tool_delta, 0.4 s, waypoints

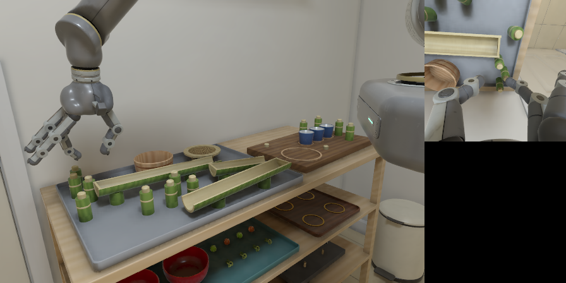R -313 211 678, -16 98 14, -81 -5 -59, 44, tips 0 -35 176, 30 125 157, 0 33 178, -30 125 157. Base. Camera 355, -1 29 96, 100 4 0

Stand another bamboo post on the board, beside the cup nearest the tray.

R506516535499499500501t500500500i500499500m500500500r500500500 B500500500
